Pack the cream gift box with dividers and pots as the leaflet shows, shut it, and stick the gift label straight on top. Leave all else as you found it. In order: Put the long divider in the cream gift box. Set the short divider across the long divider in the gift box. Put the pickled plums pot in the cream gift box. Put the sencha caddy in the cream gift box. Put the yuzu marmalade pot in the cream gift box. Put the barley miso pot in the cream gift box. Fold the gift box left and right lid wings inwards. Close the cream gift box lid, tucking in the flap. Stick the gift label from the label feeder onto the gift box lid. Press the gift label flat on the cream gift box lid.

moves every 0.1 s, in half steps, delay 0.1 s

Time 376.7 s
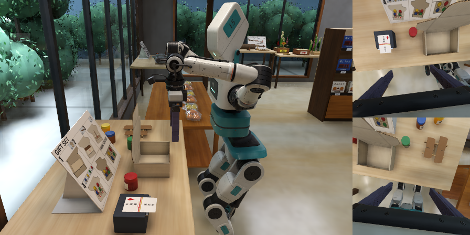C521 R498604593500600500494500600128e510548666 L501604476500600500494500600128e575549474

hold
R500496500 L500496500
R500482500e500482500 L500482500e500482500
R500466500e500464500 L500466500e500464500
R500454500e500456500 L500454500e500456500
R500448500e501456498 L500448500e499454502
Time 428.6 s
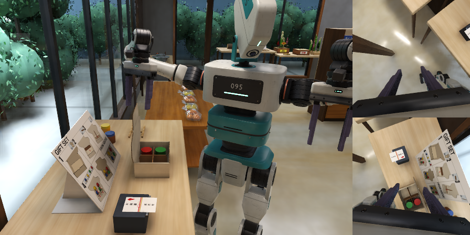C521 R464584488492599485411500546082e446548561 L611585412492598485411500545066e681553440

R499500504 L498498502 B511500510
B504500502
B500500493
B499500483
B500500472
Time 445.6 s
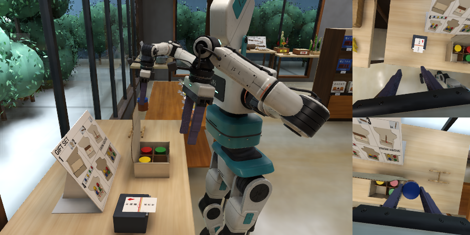C521 R463604563485599500498499600057e494541632 L511585425483598495473500596066e579553393

R556536396e453474420
R550548398e453484410
R544558400e454494404
R539566404e457504399
R536572406e462514395
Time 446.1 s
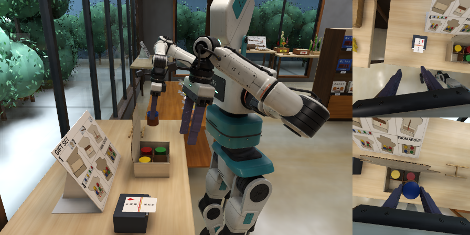C521 R476617535486599501498499600057e481537606 L511585425483598495473500596066e579553393

R533578416e468524401
R529580430e475532413
R521568448e484532434
R513550467e489526460
R508526484e495514481
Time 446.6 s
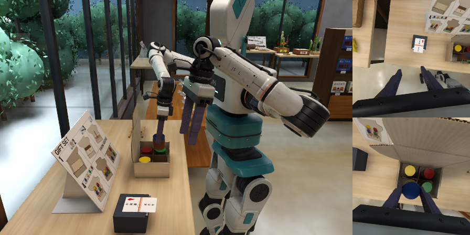C521 R483637517486599500497499600057e476544584 L511585425483598495473500596066e579553393

R504508495e498506494
hold
hold
R500526500
R500556500
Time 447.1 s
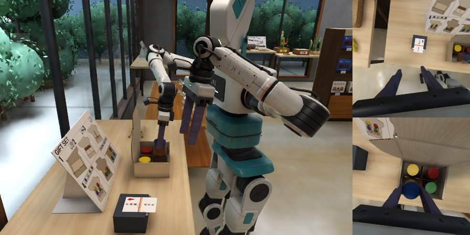C521 R484639516486599500498500600057e475547583 L511585425483598495473500596066e579553393

R501572502
R501576502e492538483
R500564500e495532484
R500548500e495528491
R500536500e496522495
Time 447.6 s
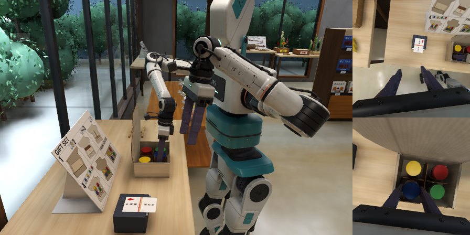C521 R484658516486599500497500600057e473557579 L511585425483598495473500596066e579553393

R500530500500500500510e498516494
R502516499
hold
hold
hold
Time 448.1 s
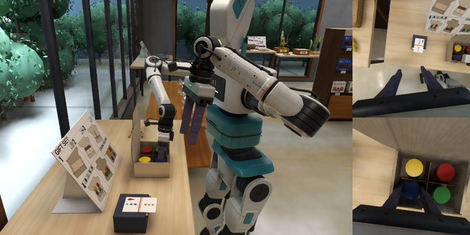C521 R484664516486599500497500600067e473559578 L511585425483598495473500596066e579553393

hold
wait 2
R503476500
R506448501
R506428501500502500500
R502414503500506500500
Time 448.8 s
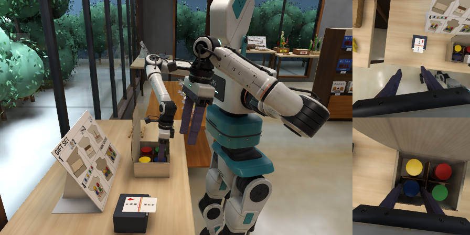C521 R485656516486599500498500600067e473553580 L511585425483598495473500596066e579553393

R492400509504518499500
R479394516508532501460e517438515
R464404523508540501460e518444514
R456422524510540500460
R460444521508532501472
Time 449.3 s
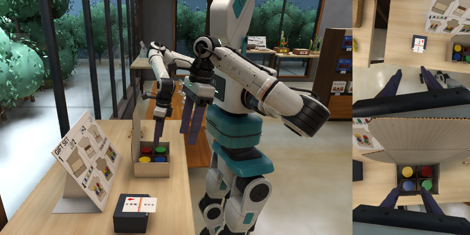C521 R479629520486599508523495597044e478539585 L511585425483598495473500596066e579553393

R473466514504522502500
R486484505502512503500
hold
hold
hold
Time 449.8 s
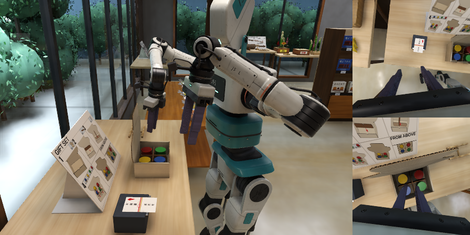C521 R474623522487598513537493593026e478537586 L511585425483598495473500596066e579553393

hold
hold
B496500496
B484500484
B468501468
R504496505500500500500 B456502456
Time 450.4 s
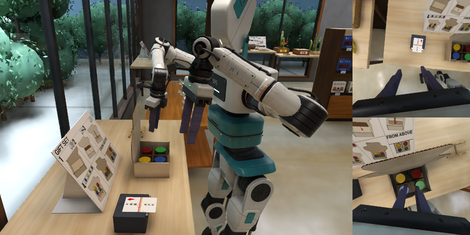C521 R480623529488598514541492591026e488537592 L512585430483599496478500597066e579553395

R504496505 L505496503 B451502451
B453502453
B462501462
B476501476
hold
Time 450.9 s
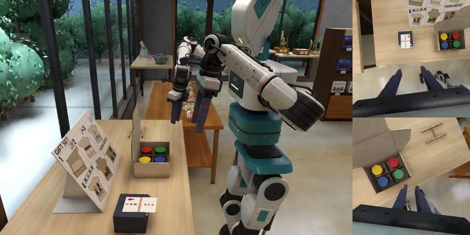C521 R504622550489598516555493583026e521537610 L521584447482598498493500600066e580553401

R495504496 L495504496
hold
R500500500
hold
hold
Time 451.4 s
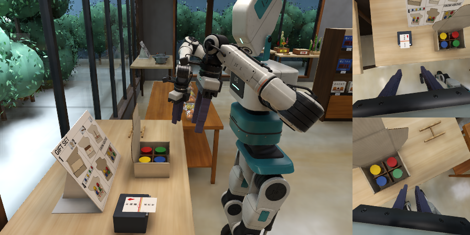C521 R503623549490598516555492583026e520537610 L520585446482598499493500600066e580553401

hold
R481492513503510500500 L481508516500508497500
R461484527504522501500 L460516534497520495461
R444480539506534502500 L439524550495532490500
R431476547509544502500 L427528561495544488460
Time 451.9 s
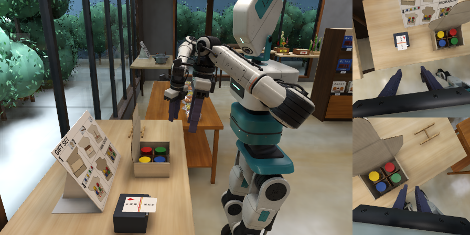C521 R496620554492598520568490573026e521536611 L512588453487599499507502600066e570550405

R426472544507550504500 L424530561493552486500
R421474538505554507500 L423528560493554489500
R411480527502556510500 L427526558495556490500e419492565
R406486515499556510500 L431524554493556489500e425494570
R404494502497550510500 L432524549492556491500e432496574
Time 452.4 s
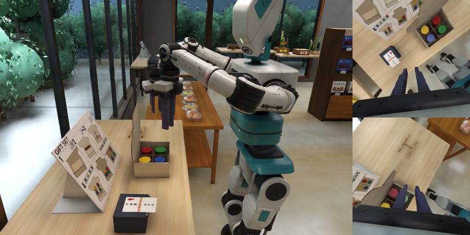C521 R472613563500597526596493529026e519539604 L491595469500600496556503583026e545548423

R406504493494544510500 L432526549494558492500
R426514492494532510500 L432526549492558494500
R450520494495520509500 L430526551491558495500
R474514496 L429530553491558495500
R491506498499502502500 L428534551490556497500
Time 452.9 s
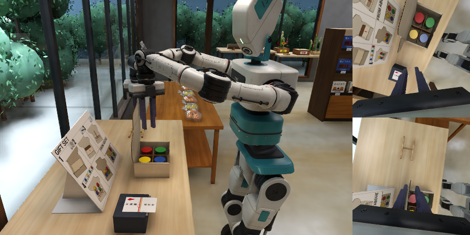C521 R455616562500598521600499502026e515547593 L472603484504599488592501540026e529550448

L429542547490552497500
L432546542491546498500
L450548528492536501500
L468542512495524503500
L483522504497512503500
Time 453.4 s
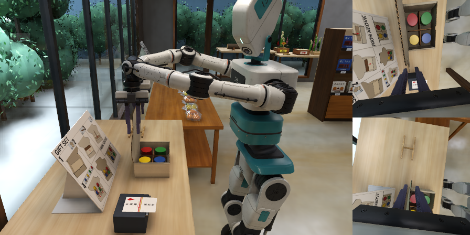C521 R455616562500598521600499502026e515547593 L457615493501598479600500503026e523556471

L494506500
hold
hold
hold
hold
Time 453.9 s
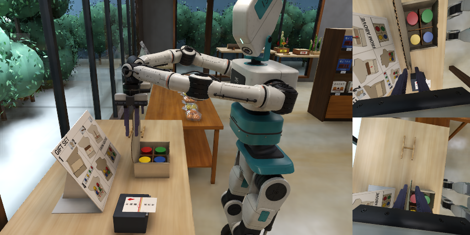C521 R455616562500598521600500502026e515547593 L457616493500598479600500501026e522557472

R498500499 L498500499
L497500500
hold
L500500500
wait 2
R499522504 L500522494
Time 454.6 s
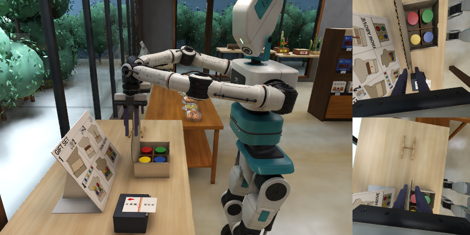C521 R455616562500598521600499502026e515547592 L456616493500598479600500501026e522557472

R499542510 L501542490e497514485
R500550513 L499550489e499514486
R501544511500500500474 L499544492501500498474e501516490
R500526506 L500526494e501516493
hold
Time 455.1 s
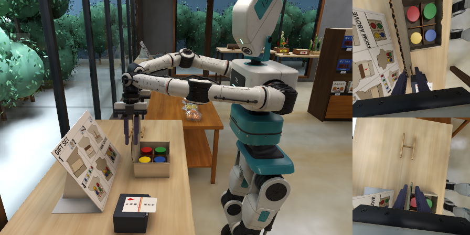C521 R455627564500598521600499502026e514552595 L456627491501598479600500501026e522561469

L501500498
hold
hold
R501500498500502500500 L500500500500498500500
R506500500500512500500 L504500501499488502500
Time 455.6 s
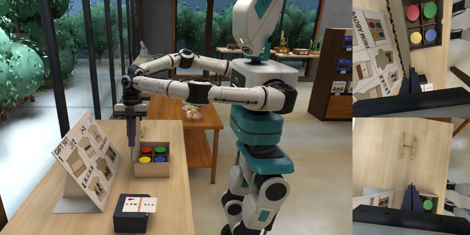C521 R455627564500598521600499502002e514552595 L456627491501598479600500501002e522561469

R511500499500524500500 L510500501499476502500
R515500497500538500500 L516500503500462500500
R521500494500550500500 L520500507500450500500
R523500491500556500500 L523500509500442500500
R525500489500562500500e501494493 L524500512500438500500
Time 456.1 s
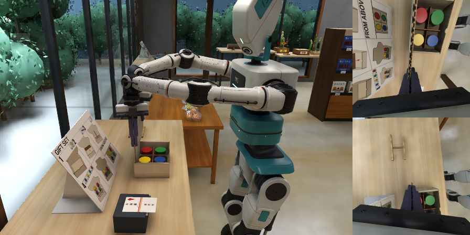C521 R459627564507598520595500469002e514552595 L461627491507598481594500535002e522562469

R523500485500564500500 L523500517500438500500
R523500483500564500500 L521500518500436500500e500500503
R520500480500564500500 L519500521500436500500e502500501
R517500477500562500500 L517500523500438500500
R515500476499562502500 L515502526500438503500
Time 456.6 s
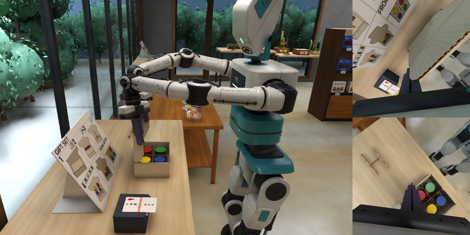C521 R465627559517598513560500420002e514551594 L466627496517598488557500582002e522563470

R514502475499562504500 L515502526502438504500
R515504476498560509500 L515504526504442508500e505496457
R515506476497556513500 L515506526502446513500
R517510480494548519500 L517510523504452520500
R521512484495540525500 L521514518505458525500
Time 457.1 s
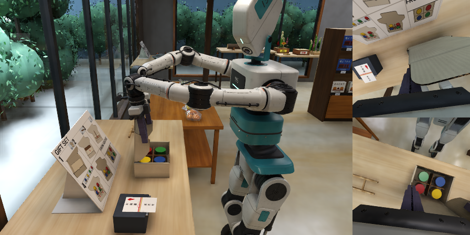C521 R470628553512599502508501400002e516546603 L471628502512599498504501600002e524563457

R525518489495530530500 L525520514505470531500
R526522494494518535500 L526524509504484535500
R527526499497506537500 L529528503502494538500
R526528504502500538500e515478523 L527530499499502538500
R526532506502496538500e504502520 L525534498496506539500
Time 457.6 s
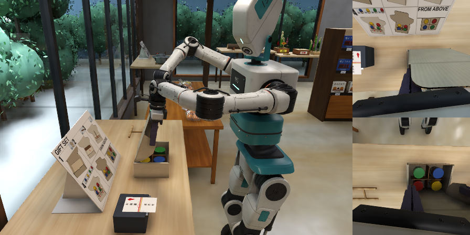C521 R477635551479598497491495401002e522536613 L478634505479598502487495599002e531565438

R525534505503494537500e495520515 L524536497496506539500
R522532505504494535500e486534504 L522536495496506536500
R517532504504494532500e482544500 L518534494494506535500
R512528502504494529500e480552496 L515532495495504530500
R510524501503496524500e482546490 L511528496496504526500
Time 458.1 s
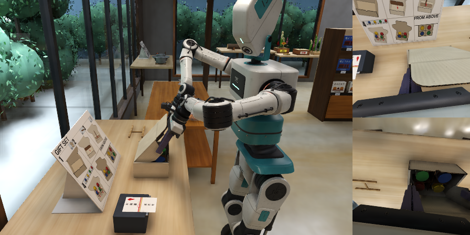C521 R483644552445584498499497400002e518546614 L484644504445584500495497600002e534571432

R506518500501500517500e488532487 L507522498497502519500
R504512498498500512516e493520486 L506516500500500513516
R503506500499500504500e497508495 L503508500500500506500
R500502500500500500500
R500500500 L501502498500500500500
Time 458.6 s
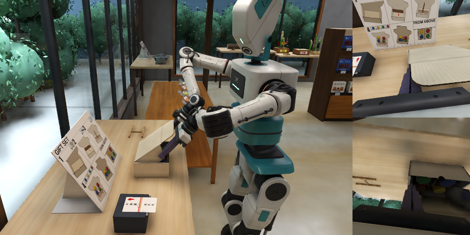C521 R484648552434575498500497400002e516551611 L485647504434576500496497600003e534575433

hold
hold
hold
hold
R518480500 L516482500
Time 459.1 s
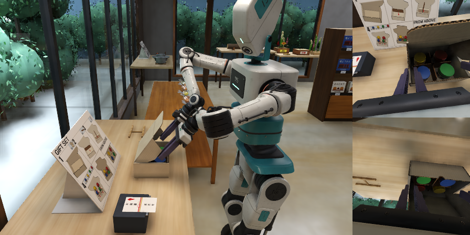C521 R484648552435576498500497400018e516551611 L486648504434576500496497600018e535575432

R533460502 L531460500500502500500
R536458504495500493500 L537446503495510496500e505462488
R529464506487502484500 L530442505491520492540
R518476513476504472500e540476586 L513442506486532486540
R508484515466506463526e554486609 L499442507483542480540
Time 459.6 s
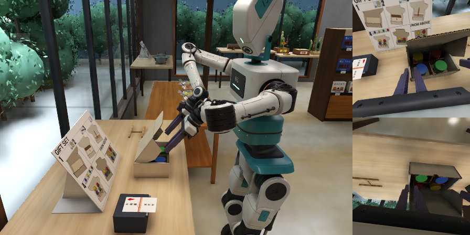C521 R492639553441581493498490401018e522544624 L493635505438578504508502600018e537564428

R503488515461506459500 L489442509481548479540
R501488514461508459500e558526602 L487446510481550482540
R500488513458508459500e555546589 L487450510480552483522
R498488512458508459500e548548570 L487454512480552483500
R498486512457510461500e543546555 L489456517480552486500
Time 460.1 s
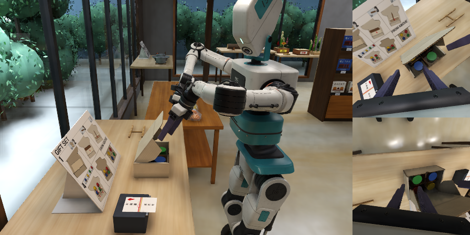C521 R493635557473589463481458411044e537551649 L490620507457589513553514583080e540551427

R498484512457510461500 L490458518479552487500
R497482510456510462500 L492460525479552487500
R498480509455512464500 L493462533478552489500
R496476507455512467500 L495468540477552491500
R495470506455510467500 L495474546475550492500
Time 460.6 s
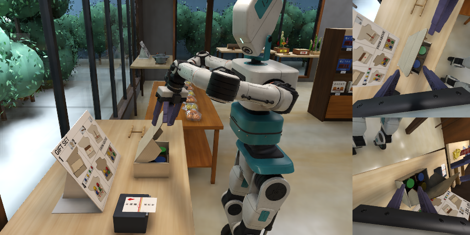C521 R491630560497571430453437438044e546565659 L488609514475596511588518543080e534545440

R492466504452510467500 L493486549478546495500
R489464504451510469500 L493496549480540496500e478486576
R483462501451510471500 L495506540484530497500
R480460499450510473500 L494510529490520499500
R479462490451508474500 L495508515494510500500
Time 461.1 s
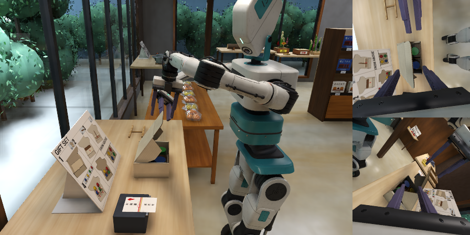C521 R488620561504532405429435475044e547576659 L486607527483599501598517504080e528543458

R479468487457508479500
R485478484469506484500
R490486487478502489500
R496492492488500495500
hold
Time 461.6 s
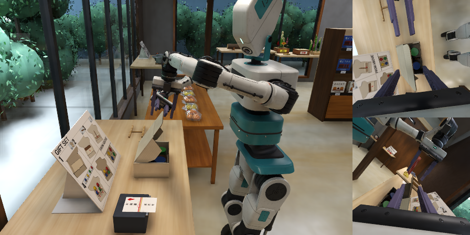C521 R484613558502500400418443498044e544584656 L486607528483598499598517502080e527543459

hold
hold
R501500483
R502500467500502500500
R502500457e489500491
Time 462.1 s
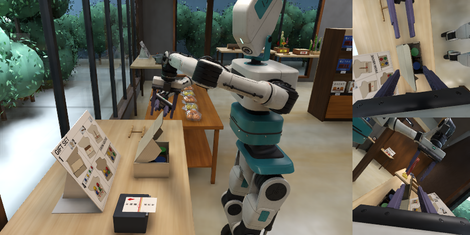C521 R484613556502500400418442498044e544584655 L486607528483598500598517502080e527543459

R501502456500502500500e486500488
R501502459500502500500
R500500469501502498460
R501498483500502500460
R502500494500500500460
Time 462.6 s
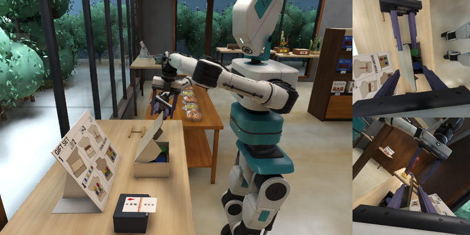C521 R484613545500500400418443500044e541585653 L486607528483598500598517502080e527542459

hold
R499500502500500500462
hold
R500502500500500503500
R506506500500500513500
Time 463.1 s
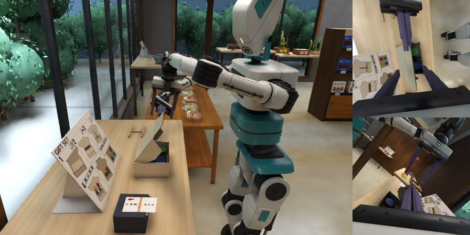C521 R484613545501500400419442499002e541585652 L486607528483598500598517502080e527542459

R513512500499502528500
R518518500499502544500
R521524500499502557500
R523530501500502568500
R521534500500500574500 L500502500
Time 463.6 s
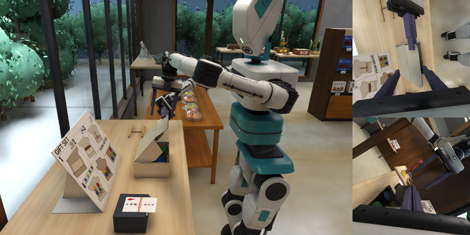C521 R490619545501500400452412500002e545590654 L486607528483598500598517502080e527542459

R518538500499500575500e513524500 L498510499500502500500
R516540500499500575500 L498522499500504500500
R510540501500500574500 L498538499
R506538500500500574500 L500550500
R502538501500500574500 L500558500
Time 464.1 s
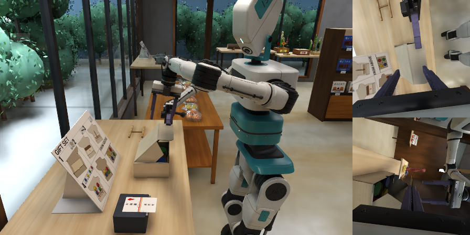C521 R494629545501500400521402500002e548598653 L486615528483598500598517500080e526547459

R500536500501500569500 L500564500
R497530500501500561500 L500566500e493526502
R494526500501500554500 L500562500e496522499
R494520500501500543500 L500554500
R497514500501500530500 L500544500
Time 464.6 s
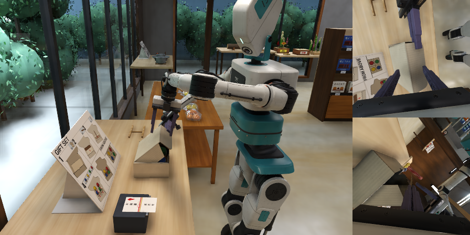C521 R493637545501499400569428501002e550605649 L486633528483599500599517500080e524554459

R497506500501502517500 L499534502
R500502500500502506511 L500524500
R503496500502500501500 L500512500
R506494500
hold
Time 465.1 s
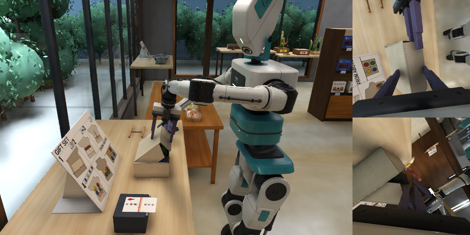C521 R493637545501500400574433500013e550606650 L486638528483599500599517500080e524557459

R500500503
R498500514
R499500528
R500500540
R500500547 L497502500
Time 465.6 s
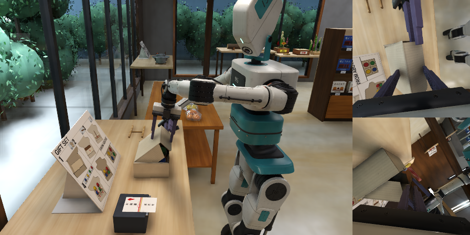C521 R493637551500500400574433500013e552604652 L486638528483599500599517500080e524557459

R500500547 L492510501
R499500538e505486512 L486518501
R500500521 L484518500
R499500507 L486518501
L487522500
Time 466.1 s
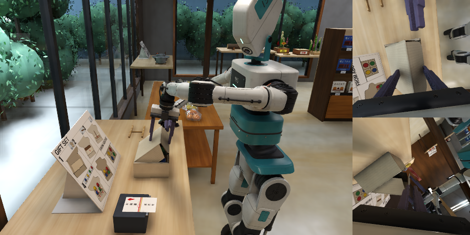C521 R494637559500500400574433500013e553602655 L483641528483599500599517500080e523560460

L490524499
L493524499
L494526500
L498524499
L503522500
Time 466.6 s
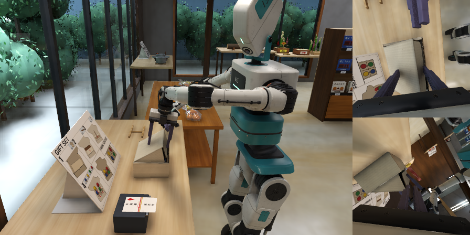C521 R494637559501500400574433500013e553602654 L482646528482598500598518500081e523563461

L506522500e500504500
L506522500498500499518e499502504
hold
L501510498500502497500
hold
